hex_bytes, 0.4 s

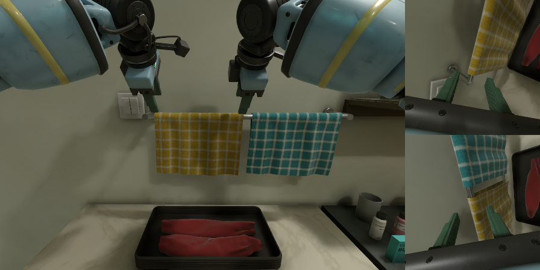R 103 30 465, 1 71 70, -1 70 -71, 50. L -124 27 464, 0 71 70, 0 70 -71, 48. Base. Head 0 15. Camera 1250, 0 26 97, 100 0 0

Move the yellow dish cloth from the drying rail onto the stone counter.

8027FA87F7C78017FF91E8058088747E28018028F3800800800800800
